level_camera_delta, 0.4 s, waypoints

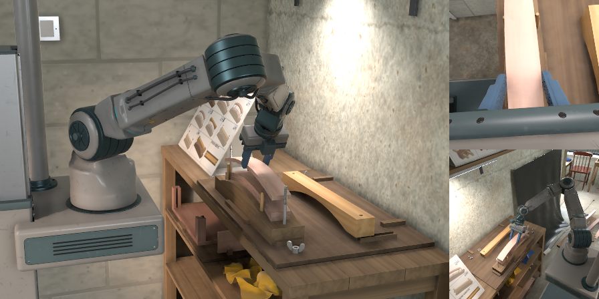R 87 446 1527, -17 84 52, 95 0 32, 50. Base. Camera 596, 0 26 97, 100 -1 0

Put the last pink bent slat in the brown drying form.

R500532499499500500514 B500500500
